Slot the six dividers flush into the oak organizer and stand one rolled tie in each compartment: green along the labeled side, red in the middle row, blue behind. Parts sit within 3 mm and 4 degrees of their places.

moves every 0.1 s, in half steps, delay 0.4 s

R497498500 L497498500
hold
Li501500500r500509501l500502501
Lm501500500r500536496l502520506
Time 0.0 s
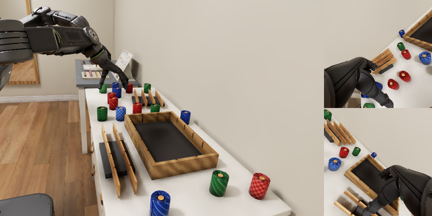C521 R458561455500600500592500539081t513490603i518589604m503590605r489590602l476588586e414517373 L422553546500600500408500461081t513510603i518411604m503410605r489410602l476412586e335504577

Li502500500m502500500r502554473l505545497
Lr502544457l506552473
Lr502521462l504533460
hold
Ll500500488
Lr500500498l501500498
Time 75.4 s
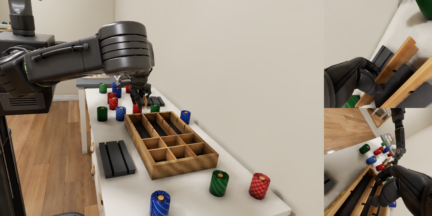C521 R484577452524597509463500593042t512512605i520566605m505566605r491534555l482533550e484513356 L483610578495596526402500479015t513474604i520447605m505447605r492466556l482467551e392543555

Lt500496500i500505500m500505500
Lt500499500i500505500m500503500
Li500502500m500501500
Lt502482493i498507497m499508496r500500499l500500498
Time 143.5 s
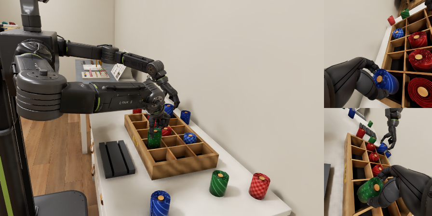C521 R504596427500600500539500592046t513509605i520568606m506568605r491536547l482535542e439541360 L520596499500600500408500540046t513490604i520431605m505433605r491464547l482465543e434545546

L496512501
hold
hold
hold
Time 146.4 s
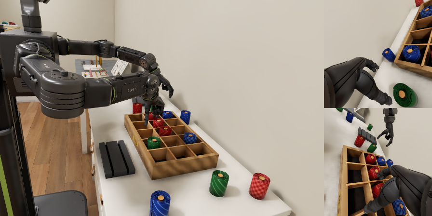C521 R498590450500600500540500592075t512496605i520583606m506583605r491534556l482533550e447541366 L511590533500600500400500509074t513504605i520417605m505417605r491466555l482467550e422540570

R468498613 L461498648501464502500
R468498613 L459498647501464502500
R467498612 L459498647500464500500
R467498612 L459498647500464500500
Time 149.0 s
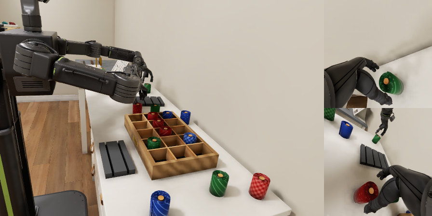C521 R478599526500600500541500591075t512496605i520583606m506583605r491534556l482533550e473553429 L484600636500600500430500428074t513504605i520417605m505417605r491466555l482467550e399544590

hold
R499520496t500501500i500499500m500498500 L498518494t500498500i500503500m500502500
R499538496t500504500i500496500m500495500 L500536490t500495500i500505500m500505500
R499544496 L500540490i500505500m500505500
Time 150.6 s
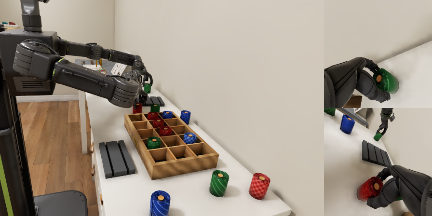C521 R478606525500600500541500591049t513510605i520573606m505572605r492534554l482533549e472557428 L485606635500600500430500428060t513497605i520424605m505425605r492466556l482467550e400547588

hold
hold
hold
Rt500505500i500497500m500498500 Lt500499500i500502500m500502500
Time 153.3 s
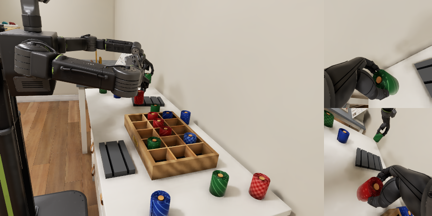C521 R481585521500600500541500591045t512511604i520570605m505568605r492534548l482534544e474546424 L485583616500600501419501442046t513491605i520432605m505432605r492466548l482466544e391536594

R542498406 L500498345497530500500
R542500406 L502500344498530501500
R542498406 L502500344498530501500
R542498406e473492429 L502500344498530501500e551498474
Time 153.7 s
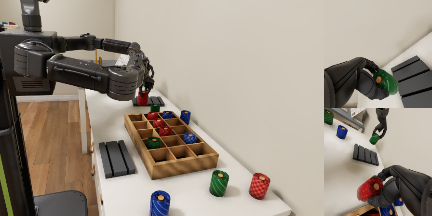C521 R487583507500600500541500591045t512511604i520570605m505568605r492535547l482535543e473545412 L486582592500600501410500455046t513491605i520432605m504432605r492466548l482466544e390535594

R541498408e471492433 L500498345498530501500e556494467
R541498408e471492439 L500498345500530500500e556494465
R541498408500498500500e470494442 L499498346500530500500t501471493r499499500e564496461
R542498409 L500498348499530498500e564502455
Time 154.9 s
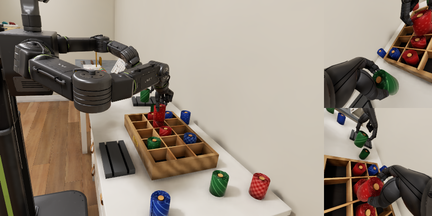C521 R510583461500600501540499592045t512511604i520570605m505568605r491535547l482535543e459542378 L488582515499600501400499506046t513491604i520432605m504432605r491464547l482465543e417534576

R539502414 L500498351499530498500e555504396
R533510424 L499502356497528500500e546502398
R528520436 L498510365497526500500
R517530458 L499526398499522498500
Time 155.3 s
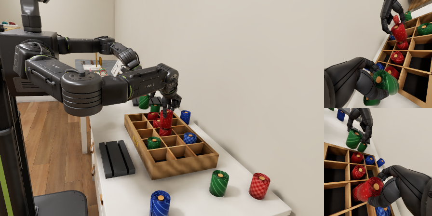C521 R517583446500600501540499592045t512511604i520570605m505568605r491535547l482535543e455542373 L489583490500600501402500522046t513491604i520432605m504432605r491464547l482465543e428535561

R508532478 L498538434
R501524494 L498534468499508498500
L497522490
R497504503
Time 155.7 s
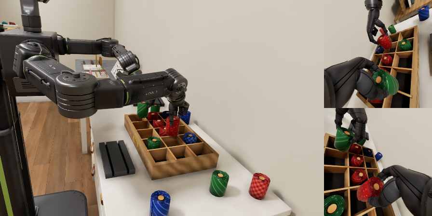C521 R522586435500600501540499592045t512511604i520570605m505568605r491535547l482535543e453543371 L489584468499600500407499536046t513491604i520432605m504432605r491464547l481465543e434536546

hold
hold
hold
hold
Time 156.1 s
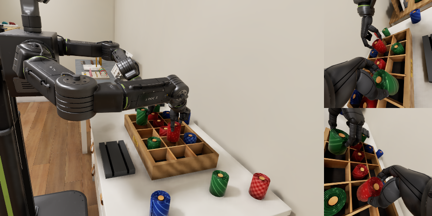C521 R523589434500600500540500592045t512511604i520570605m505568605r491535547l482535543e453544371 L489589464500600500408500540046t513491604i520432605m504432605r491464547l482465543e435539542

hold
R495496504 L497498505
R495496507 L498498507
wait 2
L497500503
hold
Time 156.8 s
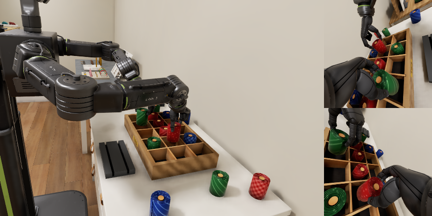C521 R523589434500600500540500592045t512511604i520570605m505568605r491535547l482535543e453544371 L489589464500600500408500540046t513491604i520432605m504432605r491464547l481465543e435539543

hold
R497518500 L497516500
R500536500 L496536498t502472494m501515496
R500554500e508512509 L496554498
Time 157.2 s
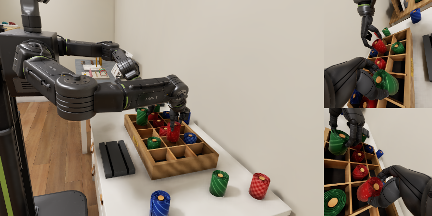C521 R523589435500600500540500592045t512511604i520570605m505568605r491535547l482535543e453544371 L489589465500600500408500539046t513491604i520432605m504432605r491464547l482465543e435539543

R500560500 L497560500
R498554501 L497556500
R496546501 L496546501
R496532501 L496534501
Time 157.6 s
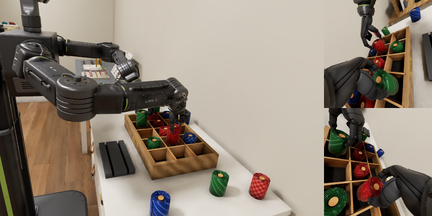C521 R523593434500600500540500592045t512511604i520570605m505568605r491535547l482535543e453545372 L489593465500600500408500540046t513491605i520432605m505432605r491464547l482465543e435540543

R496522501 L497522503
hold
L497504500
hold
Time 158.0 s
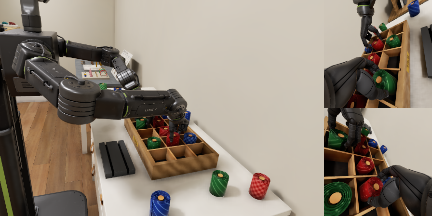C521 R523602434500600500540500592045t512511604i520570605m505568605r491535547l482535543e454547373 L489602464500600500408500540046t513491605i520432605m506432605r491464547l482465543e435546542

hold
hold
hold
Rt501522496i499489499m500490498r500501500 Lt502478496i498511498m500511497
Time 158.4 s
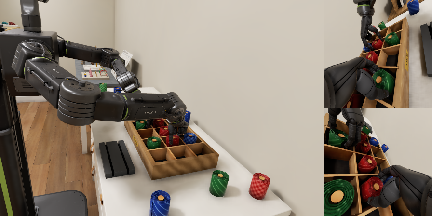C521 R523604434500600500540500592045t512511604i520570605m505568605r491535547l482535543e454548373 L489604464500600500408500540046t513491605i520432605m506432605r491464547l481465543e435547541

Rt500507500i500496500m500497500r500501500 L497498503t500493500i499504500m500504500
Rt500499500i500501500m500501500r500499500 Lt500501500i500499500m500499500
Rt500499500i500501500m500501500r500499500 Lt500501500
Rt500499500i500502500m500502500 Lt500501500i500498500m500498500
Rt500498500i500502500m500502500 L498498501t500501500i500498500m500498500
Rt501493500i500505500m500505500r500500501l500500501 Lt500505500i500494500m500494500r500501501l500500501
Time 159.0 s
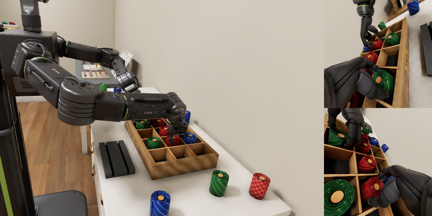C521 R523604434500600500540500592047t512510605i520570605m505569605r491536547l482535543e454548373 L489604464500600500408500540048t513492605i520432605m506432606r491464547l482465543e435548541

Rt501490500i500509500m500509500r500499503 Lt500508500i500490500m500491500r500500503
R498496501t501492500i500506500m500507500r500499506l501498504 Lt500506500i500493500m500493500r500501503l501502504
Rt500497500i500502500m500503500l501498505 Lr500501506l501503504
R497494503t500496500i500502500m500505500 L496490501t500503500i500496500m500496500l501501504
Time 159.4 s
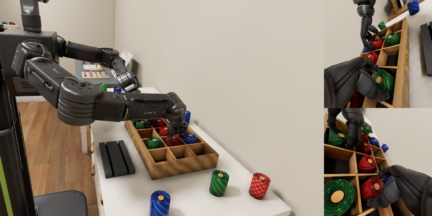C521 R523604434500600500540500592054t512507605i520574605m505572605r491535547l482535543e454548373 L489604465500600500408500539054t513495605i520428605m506428606r491464547l481465543e435547542

R497490503t500494500i500505500m500509500r500500502 L496468501t500505500i500493500m500494500r500501504l500500503e503478500
R498484501t500495500m500510499r500500502l500500501 L492442509500498500500i500493500r500500502l500500502e503460507
R498478501i500502500l500500501 L482424535500492500500
R496472501m500501500r500500502l500500501 L466424566500484500500t500501500i500501500l500500501
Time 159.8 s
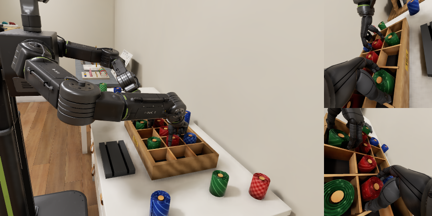C521 R523604434500600500540500592067t513499605i520580605m505578605r491534553l482533548e454548373 L489603465500600500408500539068t513501605i520421606m506421606r491466553l482467547e435547542

R497466503m500498500l500500501 L450446597500480500500i500501500
R497464503500504500500 L438470620500476500500
R501464504500508500500 L432488632501476502500e444490612
R504468505500514500500 L429496635501476502500e434490613
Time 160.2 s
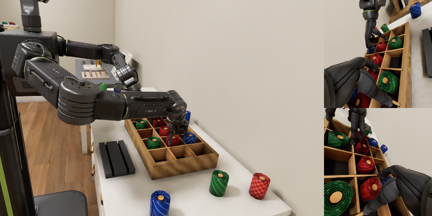C521 R523601434500600501540500592080t513494605i520585605m505587605r491534555l482533549e454547373 L488595467500600500407500537078t513506605i520414605m506416606r491466555l482467549e435543544

R508470506500516500500 L429498635501476502500e425492610
R512472508500518500500 L428500636501474502500e415494608
R516476510500518500500 L429500638501474502500e406496603
R519480513500518500500 L429502638501474502500e396496597
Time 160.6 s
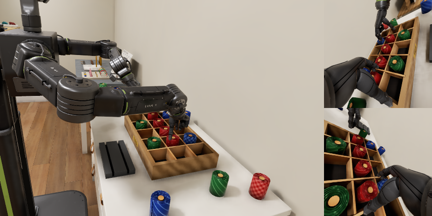C521 R523595435500600500543500590078t513494605i520585605m505585605r491534556l482533550e453545372 L478590488501600500403501524078t512506605i520415605m506416606r491466555l482467550e426538564

R521482514499518498500 L429500638501476502500e387496589
R523486515499518498500 L428502636500476503500e374496587
R524490514499518498500 L429500638500476503500e366496576
R525492515500518500500 L429500638501476502500e357496568
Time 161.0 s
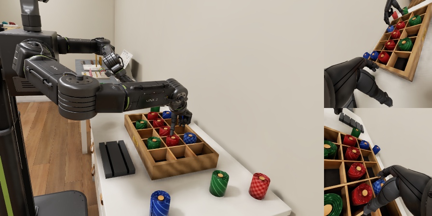C521 R526592436500600501552500585078t513494605i520585605m505585605r491534556l482533550e455544373 L467590510501600500401501510078t512506605i520415605m506416606r491466555l482467550e411538581

R525494515500518500500 L429500638501474502500
R525498515500516500500 L426502637501474502500
R525498515500516497500 L428500636501474502500
R527498514500518497500 L428500636501476502500
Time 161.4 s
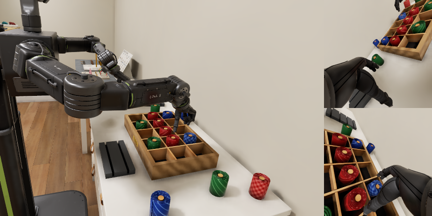C521 R530590438500600500560500580078t513494605i520585605m505585605r491534556l482533550e457544376 L456590531501600499400501497078t512506605i520415605m506416606r491466555l482467550e390537594

R527498514500518497500 L428500636501476502500
R527498514500518500500 L428500636501476502500
R525498515500518500500 L429500635501474502500
R527498514500518500500 L430500636501474502500
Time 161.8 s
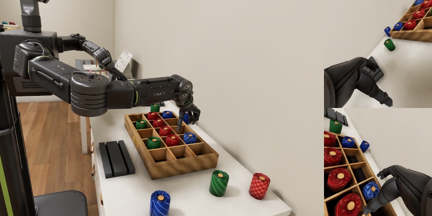C521 R535590441500600500567500574078t513494605i520585605m505585605r491534556l482533550e460545379 L445590553501600500401501483078t512506605i520415605m506416606r491466555l482467550e365537600

R525498515500518500500 L430500636501474502500
R527500514499518498500e518494529 L429500635500476500500
R527498514499518498500 L429500635500476500500e417500464
R527498514500518497500 L429498635500476500500e430504464
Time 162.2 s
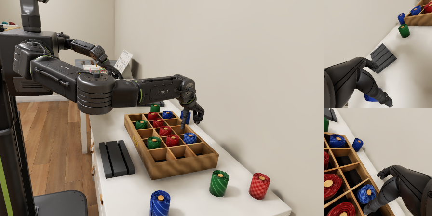C521 R539590443500600500574500568078t513494605i520585605m505585605r491534556l482533550e462545382 L435590572500600500404500471078t512506605i520415605m506416606r491466555l482467550e346538599

R527498514502518499500 L431498634503474500500e442506470
R527498514500518500500 L431498634503474500500e454502475
R527498514500518500500 L431500634503474500500e465502479
R526500513499518498500 L431498634501476502500e475502485
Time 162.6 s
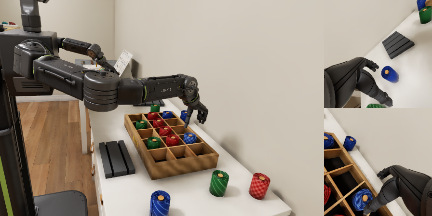C521 R544590446500600500581500559078t513494605i520585605m505585605r491534556l482533550e465544388 L423590597500600499410500457078t512506605i520415605m506416606r491466555l482467550e326537592

R526500513499518498500 L431498634500476500500e484502490
R526498513499518498500 L431498634500476500500e495502497
R527498514500518500500 L431498634503474500500
R527498514502518499500 L431498634503474500500
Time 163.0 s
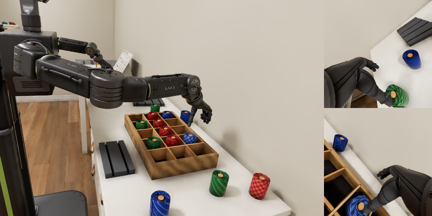C521 R548590448500600500586500552078t513494605i520585605m505585605r491534556l482533550e467544391 L413590616500600500416500446078t512506605i520415605m506416606r491466555l482467550e320538589

R527498514502518499500 L431498634503474500500
R526498513499518498500 L431498634503476500500
R526500513499516498500 L431498634503476500500
R526500513499516498500 L432498632503476500500
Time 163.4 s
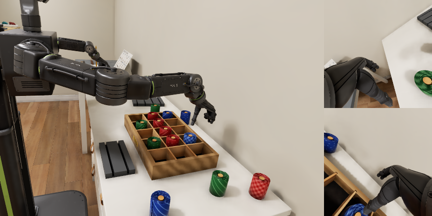C521 R553590450500600500590500543078t513494605i520585605m505585605r491534556l482533550e469543397 L402590638500600499424499436078t512506605i520415605m506416606r491466555l482467550e318538587

R524500511500514500500 L434498628503476500500
R522498511500512500500 L439498619501476502500
R519498508 L448498601501482502500
R515500506 L461496578503486500500
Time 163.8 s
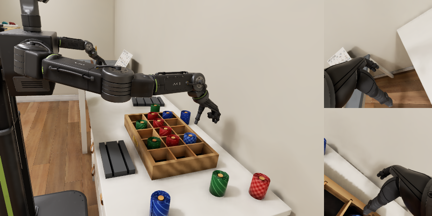C521 R558590453500600500594500533078t513494605i520585605m505585605r491534556l482533550e472543405 L389590662500600499434499425078t512506605i520415605m506416606r491466555l482467550e324537591

R510500502502502499500 L477496547
hold
hold
L500498500501500502500
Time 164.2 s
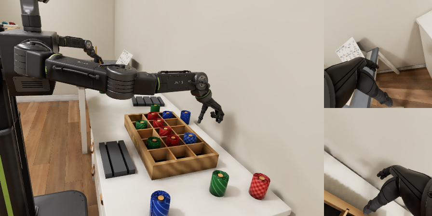C521 R561590455500600500596500528078t513494605i520585605m505585605r491534556l482533550e473543411 L380590680500600499443499418078t512506605i520415605m506416606r491466555l482467550e334537595

L500498497
hold
hold
hold
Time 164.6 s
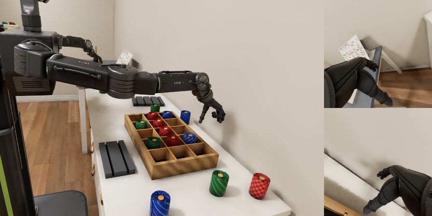C521 R562590455500600500596500527078t513494605i520585605m505585605r491534556l482533550e474543412 L379590683500600500444500417078t512506605i520415605m506416606r491466555l482467550e337537596

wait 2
R499500496 L499496493
R499500493
L499496493
hold
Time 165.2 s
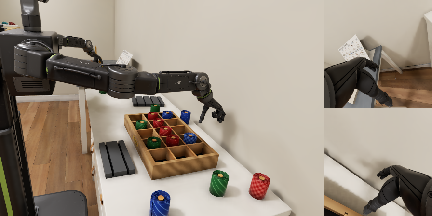C521 R562590455500600500596500527078t513494605i520585605m505585605r491534556l482533550e474543412 L379590683500600500444500417078t512506605i520415605m506416606r491466555l482467550e337537596

hold
hold
B500499500
B500492500
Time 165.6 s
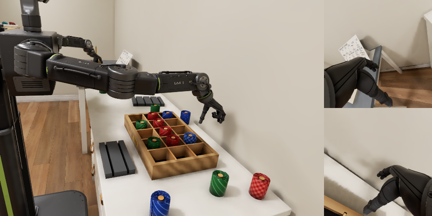C521 R562590455500600500596500527078t513494605i520585605m505585605r491534556l482533550e474543412 L379590682500600500444500417078t512506605i520415605m506416606r491466555l482467550e336537596

B500481500
R499500493500500500500 B501469500
R501502489 B501459500
B501449500
B501442500
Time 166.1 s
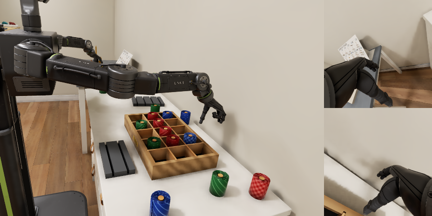C521 R563590452500600500596500527078t513494605i520585605m505585605r491534556l482533550e475543408 L380591680500600499444499417078t512506605i520415605m506416606r491466555l482467550e337537592

B502437500
B502434500
B501433500
B501434500
